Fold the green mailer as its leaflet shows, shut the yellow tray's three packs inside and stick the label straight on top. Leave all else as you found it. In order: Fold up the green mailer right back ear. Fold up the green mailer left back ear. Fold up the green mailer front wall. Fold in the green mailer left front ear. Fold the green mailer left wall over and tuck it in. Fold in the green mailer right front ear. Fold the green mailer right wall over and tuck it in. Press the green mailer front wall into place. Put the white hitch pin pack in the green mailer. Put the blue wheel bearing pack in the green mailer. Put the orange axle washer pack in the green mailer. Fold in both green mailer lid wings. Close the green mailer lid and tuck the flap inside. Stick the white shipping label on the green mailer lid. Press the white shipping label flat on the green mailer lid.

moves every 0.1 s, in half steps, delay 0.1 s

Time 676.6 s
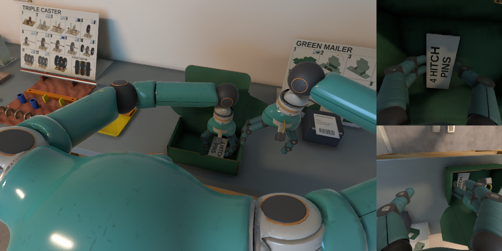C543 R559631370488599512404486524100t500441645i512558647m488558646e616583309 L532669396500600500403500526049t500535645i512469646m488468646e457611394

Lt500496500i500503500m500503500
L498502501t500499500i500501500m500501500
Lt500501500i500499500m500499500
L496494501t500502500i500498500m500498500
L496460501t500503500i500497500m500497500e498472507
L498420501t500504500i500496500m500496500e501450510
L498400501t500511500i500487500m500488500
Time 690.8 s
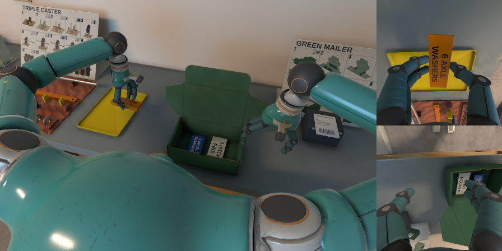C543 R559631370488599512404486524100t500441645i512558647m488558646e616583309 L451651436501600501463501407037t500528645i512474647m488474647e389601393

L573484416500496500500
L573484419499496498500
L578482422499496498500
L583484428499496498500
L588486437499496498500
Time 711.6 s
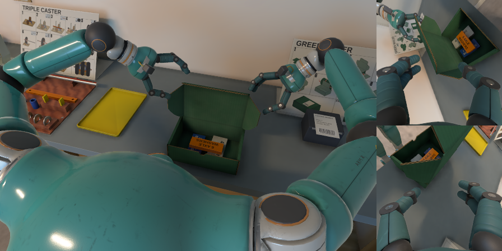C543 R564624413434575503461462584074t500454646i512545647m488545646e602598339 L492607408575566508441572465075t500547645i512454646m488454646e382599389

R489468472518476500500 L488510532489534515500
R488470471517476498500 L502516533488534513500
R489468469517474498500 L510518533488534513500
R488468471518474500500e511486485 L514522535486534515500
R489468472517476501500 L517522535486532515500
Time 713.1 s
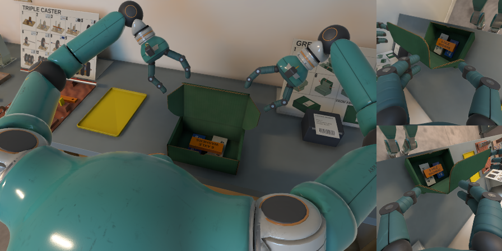C543 R556617404434575499437446555074t500454646i512545647m488545646e604598336 L496618421555575464417555487075t500547645i512454646m488454646e409602400

R451512511503500500500 L548514485503500500500
R448508508 L548508479504500499500
R458510494511498498500 L532508473512502495500t500499500
R474514473526496496500 L507514462523504490500t500497500
R485518455534496494500e544510435 L492518454532504488500e440516486
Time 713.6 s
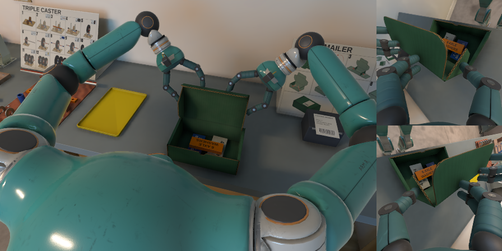C543 R545621405435576503435443551077t500452646i512546646m488545646e605601335 L506622416556576468418557492077t500549645i512454646m488454646e411605400

R487522451536494493500e542506429 L487522451534506487500e437516483
R486524454534494494500t500502499 L489526454533506490500t500497501i500501501
R487528458533494493500i500499500 L489530457533506490500
R489532459535494491500t500503499 L489534459533506490500t500497500
R490532461535494491500t500503500 L487536461533506490500t500497500i500502501
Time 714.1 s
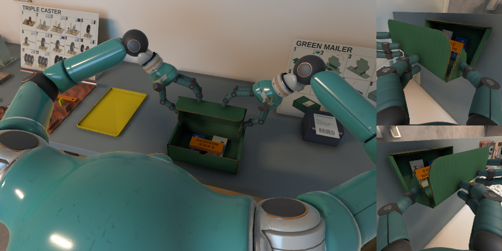C543 R541627394440576524429436528076t500452645i512546646m488545646e614603316 L503628404564576489425565515076t500547646i512453647m488454646e396610395

R493536461535494491500t500503501i500498501 L486540465533508490500
R499540462533494490500 L483542468535508491500i500503500
R510540462532492491500t500503501 L474544473533508493500i500502500m500501500
R522542465529492491500i500497500 L462544480532508494500t500496500i500505500m500504500
R528544468523494490500t500501500 L459548486526506496500t500496500m500505500
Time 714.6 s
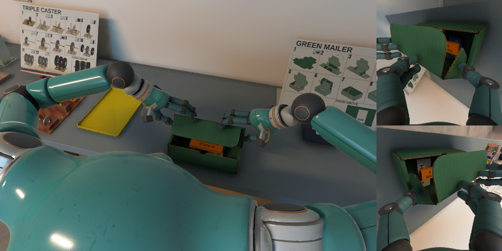C543 R542637384445571544422438502074t500455646i512546647m488545646e619603297 L498638396570571508433562540075t500545646i512451647m488455646e382616387

R525548471516496494500t500499500 L461550489517504498500t500502500i500504500m500499500
R522516489500500500500t500498500 L474518504498500501500i500504500
R522462516480506507500i500499500 L490464525478494506500i500504500
R519430534467508510500i500501500 L503430537467492507500
R512432535462508511500 L507430536463492509500i500504500
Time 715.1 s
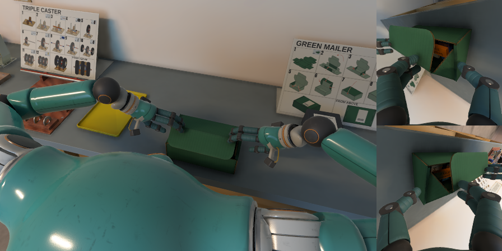C543 R548638382445571544422438503074t500454646i512545647m488545646e620600295 L491639398570571508432562539075t500546646i512453647m488455646e378612385

R509438532462506511500 L507436533463492509500
R508442530462506511500 L508440530464492510500i500501500
R506458522472506508500 L507458520472494508500i500499500
L504482507487498503500
R500498500498500501500
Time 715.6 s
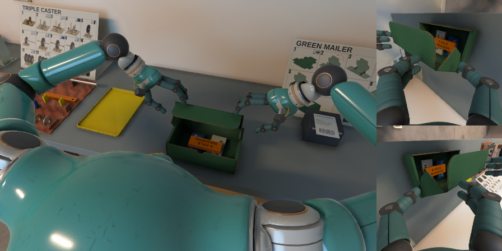C543 R550624389440576525429435527075t500454646i512546647m488545646e617599309 L493625405564576490425565515074t500546646i512456647m488455646e387605392

R499500498 Li500499500
R500500500500500500500
hold
hold
R510504521489510502500t500495500i500505500m500506500e496496517 L501494502494488508500t500495500i500505500m500505500
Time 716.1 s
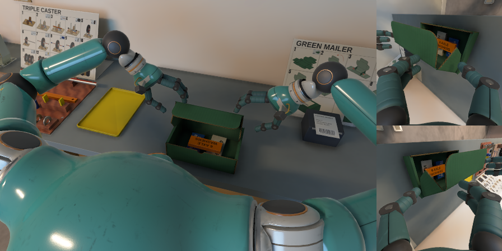C543 R550624388440576525429435527075t500454646i512546647m488545646e617599309 L493625405564576489425565515074t500546646i512455647m488455646e387605392

R520508541478522506500t500486500i500513500m500514500 L500486503489478518500
R523510551474526507500t500483500i500516500m500517500 L501482504487474519500i500505500m500505500
R525510550474526507500 L501482504487472519500t500499500i500501500m500501500
R523508549476526505500 L500484503486472520500t500495500i500504500m500504500
R523508549476526505500 L500484503486474520500t500499500i500501500m500501500
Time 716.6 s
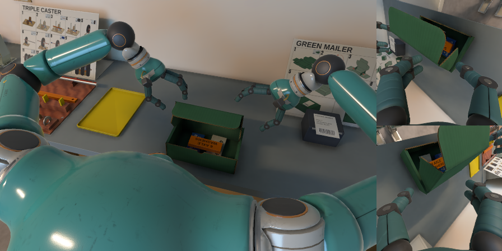C543 R556626399440578521440440553108t500437646i512561647m488562647e613600320 L492621405553584494415553492065t500542646i512460647m488459646e393597396

R523510549476526505500 L500484506486474520500t500495499i500504499m500504500
R523510549476528505500 L500484506486474520500t500500499i500501500m500501500
R523510549476528505500 L501484504487474522500t500501500
R523510549476526505500 L501484504487474522500t500501500
R518514545476526505500 L501484504487474519500
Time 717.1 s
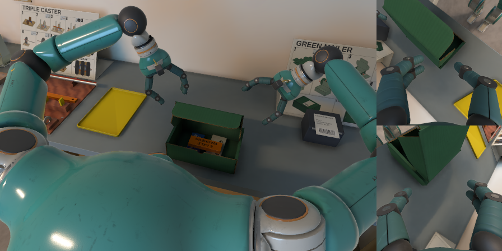C543 R562628412441579517460453578110t500436646i512562647m488563647e607600332 L492617407537593493412532465060t500539645i512462647m488462646e403589399

R513518542474526507500 L501486504487472519500
R506524537474526507500 L504486502486472520500
R500526534476526505500 L507486502486474520500
R495532531476526505500 L510490502487474519500e541470504
R492534528476526505500 L514492501489474520500
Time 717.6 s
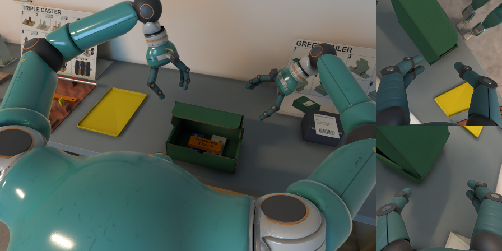C543 R564634423439578513484472595110t500436646i512562647m488563647e598601343 L493613407521597488420510441060t500539645i512462647m488462646e413582400

R492536528476526505500 L523496496487474522500
R491534529476526505500 L535502491486474520500
R489536528476526505500 L545506488487472519500e567478498
R487536527476526505500 L551508485489472520500e570470492
R468538527478522506500 L552508484489474520500e574478491
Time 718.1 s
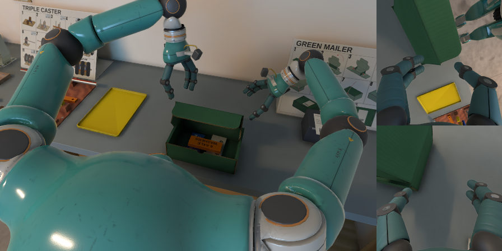C543 R562644430437577509509495599110t500436646i512562647m488563647e588603352 L501613405505598480438488422060t500539645i512462647m488462646e430575400

R447546527483518504500 L552514484489474520500e577492491
R430544526491510502500 L552512487487474519500e578490486
R420538521 L552508487487474519500e577484479
R417538517 L551508485489474520500e581492475
R421540515 L548512485487474519500e578506475
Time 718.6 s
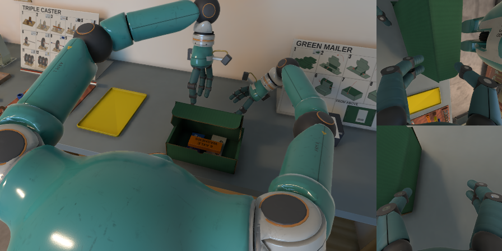C543 R545655437436577508519506598110t500436646i512562647m488563647e577609358 L515616401493594468463468413060t500539645i512462647m488462646e451573395

R449522512 L530506492494484511500e548506482
L510502499e516502494
L500502500500500500500
hold
hold
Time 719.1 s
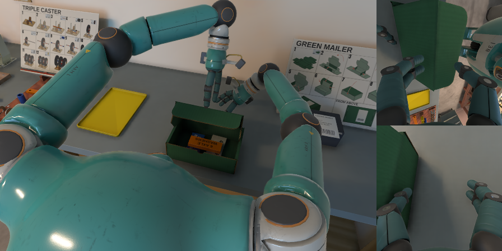C543 R536659439436577508519506598110t500436646i512562647m488563647e573610360 L520617399489592463474462411060t500539645i512462647m488462646e458574393

R493500498500502500500 L494514490510502496500
R485500495500504500500 L486530481519504494500
R483500493500504500500 L486536481519502494500
R486500493 L491534487516502494500
R492500497 L494532484523502493500
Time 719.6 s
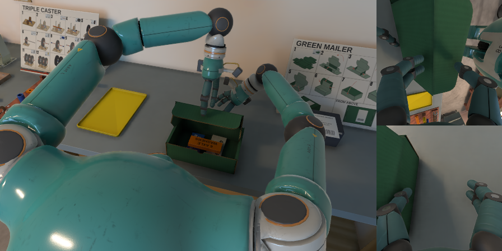C543 R533659438437577509522506597110t500436646i512562647m488563647e576611358 L518623396492596475472473408060t500539645i512462647m488462646e449574397

L492530478529500491500e461484507
L491530474533500490500t500500501
L492530475535500488500
L498530489532500488500
L504530507526500491500
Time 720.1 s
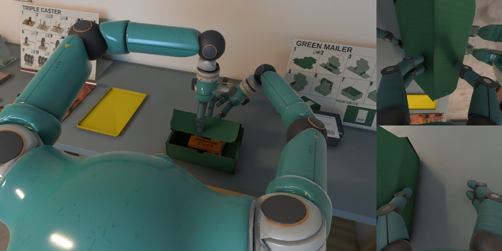C543 R532659438436577510522506597110t500436646i512562647m488563647e576611358 L516632391501600503470503405061t500540646i512462647m488462646e441571398

L506532519517500496500
L507532520510500496500
L505534515510500496500t500498500
L501538507515500495500
Rt500499499 L499540498522500494500t500497499
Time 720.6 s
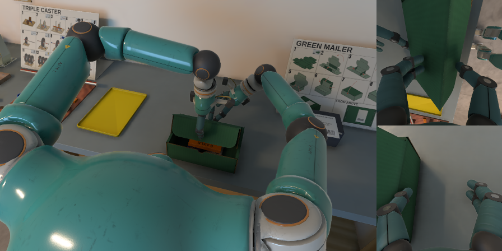C543 R533659438436577509522506597109t500437646i512562647m488563647e576611358 L517640395506598518471519406062t500541646i512462647m488462646e441574398

L498538491526500493500t500496499
Rt500498499 L495536485520500493500e509500498
Rt500497499 L494532484512500495500t500496500
Rt500496499 L495522485493500504500
L496516490474500509500t500497500
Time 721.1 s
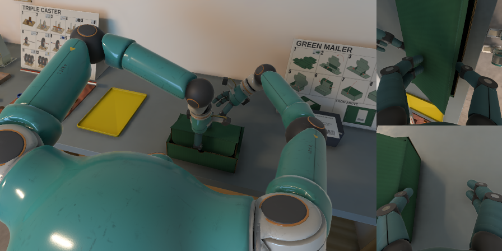C543 R533659438436577509522506597108t500438646i512562647m488563647e576611358 L516649392510594533472534410063t500539645i512459647m488459646e442575398

L496516493464500510500t500497500i500506500m500506500
L497516497462500511500t500494500i500507500m500507500
L499518498462500511500
Rt500498500 L497520497464500513500t500495499
L500514497475500508500t500495499i500507499m500505499
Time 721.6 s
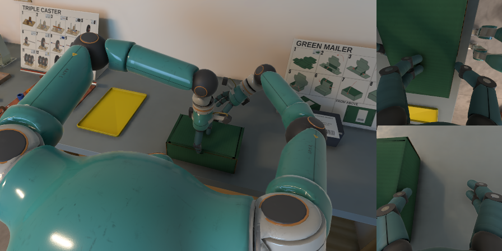C543 R532659438436577509522506597110t500435645i512562647m488563647e576611358 L516653390501600503470503405057t500536646i512461647m488462646e442582400

Rt500499500 Lt500499500i500504500m500502500
Rt500501500 L498514494t500505501i500500501m500498501
hold
Rt500502500 Lt500504500m500496501
Li500499502m500496502
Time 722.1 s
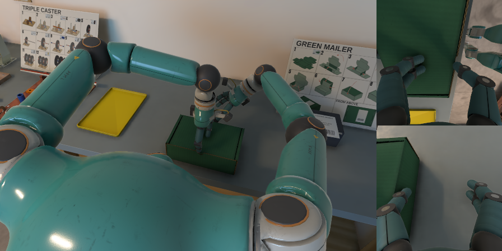C543 R532659437436577509522506597110t500435645i512562647m488563647e576611358 L516652390500600497470497405058t500538646i512463646m488464646e443583400

R503498503 L497514497m500496502
R502498506 Li500499502m500495502
Li500499501
Lm500495501
R501500502500502500500 Li500499501
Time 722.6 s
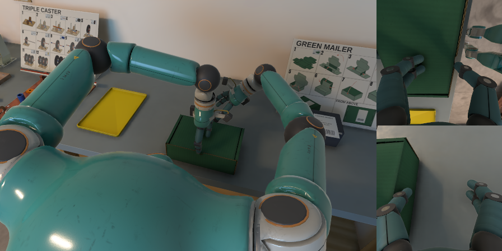C543 R532659438436577509522506597109t500436645i512562647m488563647e576611358 L516652390500600498470498405059t500539645i512462647m488464646e443583400

Lm500494501
R511490506t500508500i500493499m500491500 L499502498t500508500i500490501m500485501
R525468520t500512500i500489499m500488500 L497476500t500517500i500479500m500474499
R535446522t500511500i500489500m500488500 L497450503t500521500i500468498m500464497
R538428510t500507500i500488500m500488500 L498434504497502497500t500517500i500481498m500480498
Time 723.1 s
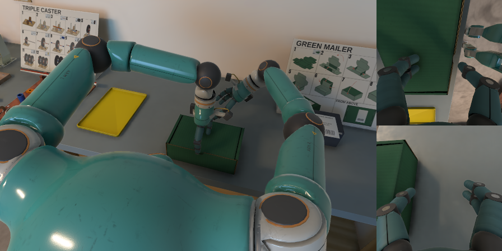C543 R537652441436576510522506597089t500447645i512553646m488552647e574607360 L516647390499600496470496405096t500554646i512442647m488439647e442580400

R551436488502502493500t500504500i500487500m500488500e541458486 L494442511498502491500t500511500i500494499m500496500e473470499
R573458471507504483500t500505500i500488500m500488500 L490452522498504483500i500502500m500505501
R589480460510506478500t500507500i500488500m500488500 L486466533499506477500t500502500m500505501
R594490456512506477500t500508500i500488500m500488500 L486476536501508473500
R595494455512506474500t500509500i500490500m500490500 L483480536501508473500m500502500
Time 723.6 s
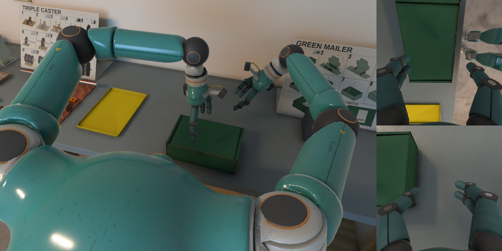C543 R557642434449584518526495596062t500455645i512534647m488534647e592600349 L513635397516599495466501406111t500564646i512436646m488436647e429577401

R595496455512506474500t500510500i500495500m500495500 L483480536499506474500
R597498453512506474500t500512500i500497500m500497500e562476431 L486482536499506474500
R597498456512506474500t500503500i500497500m500497500e553474430 L486484536501506473500
R597498456512506474500t500511498i500489498m500489498e548478430 L486482536501506473500
R595498455512508474500t500502500i500499500m500499500e542480429 L485480537499506474500
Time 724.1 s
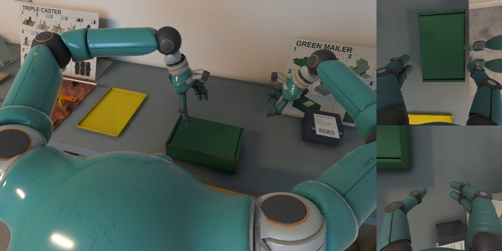C543 R584641421473591531529477593041t500468645i512526646m488526646e609594330 L510629406539592494461510408111t500565646i512436646m488437647e413581400

R597500453511508472500t500511498i500494499m500494499e536480429 L486482536499506474500
R597496456512506474500t500500501i500505501m500505501e529480430 L486482536501508473500
R597498456512506474500e525482431 L485484534499508474500
R597498456513508473500e522482428 L486482536501506473500
R597502453512508474500i500502500m500502500e518480432 L486484536502506475500
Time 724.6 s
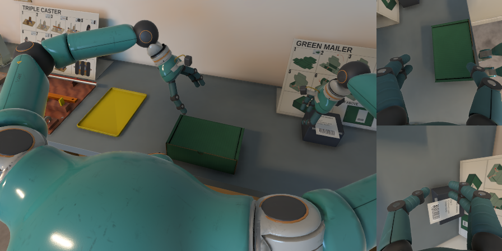C543 R611640409499590543527459587039t500472645i512527647m488527647e617588310 L507624416560579490459520411111t500565646i512436646m488437647e401588398

R595498455512506474500 L486482536502506475500
R573496466509504479500 L488484529500504479500
R534500484504502489500
hold
hold
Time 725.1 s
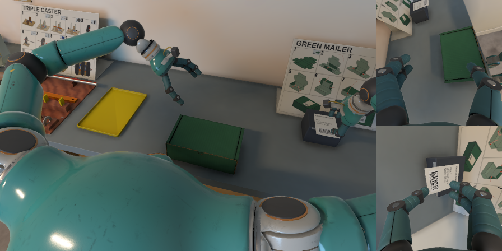C543 R627639402514587548523450583040t500471645i512528646m488528647e619585300 L505621422571570488460526412111t500565646i512436646m488437647e396592397

R500502500
L500500500
hold
R500502497
R500504497
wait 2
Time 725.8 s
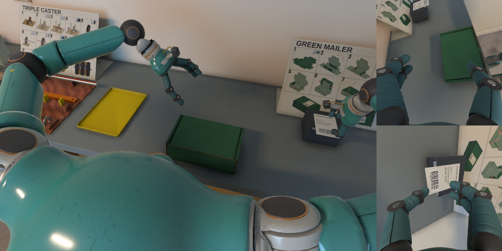C543 R627640402514587548523450584040t500471645i512528646m488528647e619585299 L505621422570570489460526412111t500565646i512436646m488437647e396592397

hold
R498524501
R498548501
R500558503
R503550503
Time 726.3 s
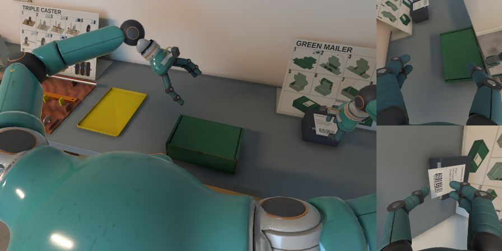C543 R627648402514587548523450584040t500471645i512528646m488528647e619588300 L505621422570570489460526412111t500565646i512436646m488437647e396592397

R502536509
R504522517
R507512526
R508504528
R504500517
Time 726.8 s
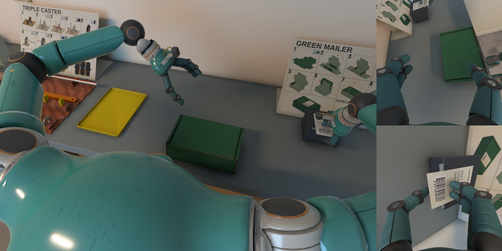C543 R628654407513587548523450584040t500471645i512528646m488528647e618593305 L505621422570570489460526412111t500565646i512436646m488437647e396592397

hold
hold
hold
hold
R499498498t500505500i500495500m500495500
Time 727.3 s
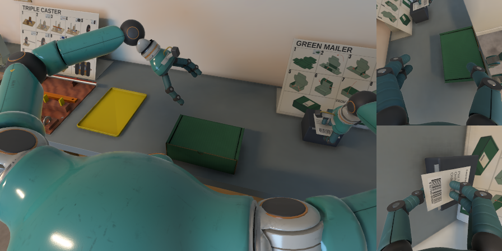C543 R628654408514587548523450584040t500471645i512528646m488528647e618593306 L505621422570570489460526412111t500565646i512436646m488437647e396592397

R499496498
R499494498t500505500i500495500m500495500
Rt500505500i500495500m500495500
R500496497t500505500i500495500m500495500
R500496497t500505500i500495500m500495500
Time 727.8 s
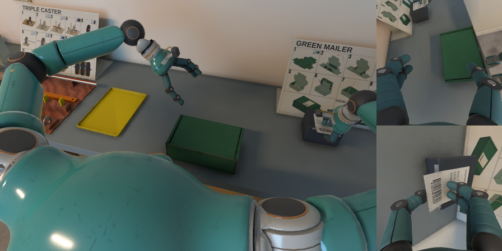C543 R628653407514587548523450584025t500479645i512521646m488521647e618592305 L505621422570570489460526412111t500565646i512436646m488437647e396592397

R502494499t500505500i500495500m500495500
R500496500t500505500i500495500m500495500
R499496498t500505500i500495500m500495500
R499496498t500505500i500495500m500495500
R500494497t500505500i500495500m500495500
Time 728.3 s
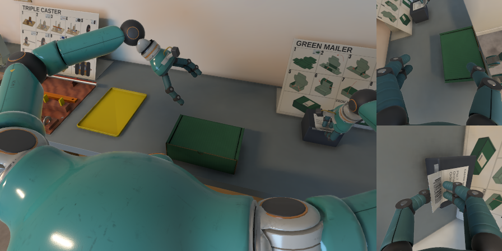C543 R628651407514587548523450584010t500487645i512513647m488513647e618592305 L505621422570570489460526412111t500565646i512436646m488437647e396592397

R500494497t500505500i500495500m500495500
Rt500505500i500495500m500495500
R499496498t500505500i500495500m500495500
R499496498i500495500m500495500
R499496498t500503498i500497498m500497498
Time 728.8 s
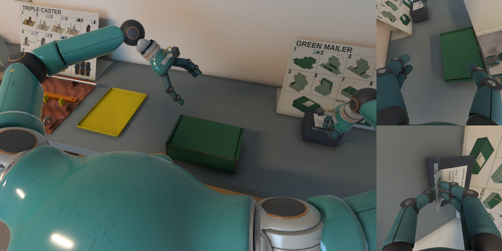C543 R628650406514587548523450584000t500492646i512508648m488508648e618591304 L505621422570570488460526412111t500565646i512436646m488437647e396592397

Rt500507496i500495497m500494497
Rt500511494i500492496m500492496
Rt500510495
Rm500491496
R499496498i500491496
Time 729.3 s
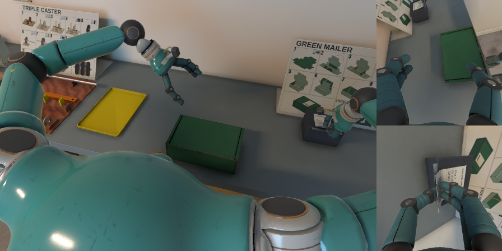C543 R628650406514587548523450583000t500493645i512508647m488508647e618591304 L505621422570570488460526412111t500565646i512436646m488437647e396592397

R501486502
R502476506
R502470509
R502468514
R506466519
